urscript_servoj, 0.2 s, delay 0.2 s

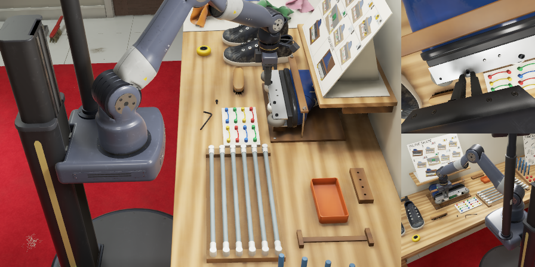R joints -33 52 67 0 61 34, 519 299 94, 0 0 -100, -1 -100 0, 13. Torso joints 464. Base. Camera 326 -1271 1144, -2 78 -63, 100 0 -4
servoj([-0.5769, 0.9118, 1.1724, -0.0006, 1.0573, 0.5864])
rq_move(224)
set_torso([0.464])
set_base([0.000, 0.000, 0.0000])

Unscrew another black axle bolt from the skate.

servoj([-0.5418, 0.9461, 1.1046, 0.0003, 1.0921, 0.5520])
rq_move(226)
set_base([0.000, 0.000, 0.0003])
